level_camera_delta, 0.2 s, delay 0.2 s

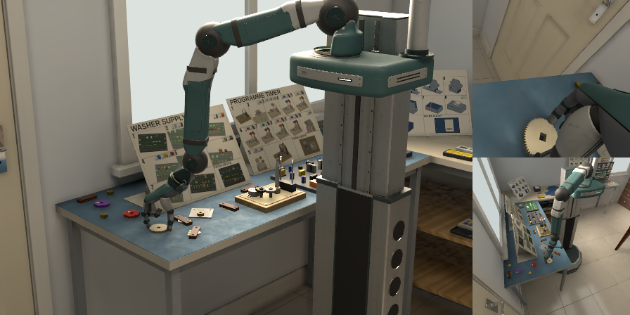R -243 830 1931, -3 100 -8, -95 -1 30, 36, tips 15 7 124, 15 73 126, 6 44 74. Base. Camera 1625, 0 31 95, 100 1 0

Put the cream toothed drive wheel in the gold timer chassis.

R501501500500500500484t500508500i500494499m500500495 B500500500
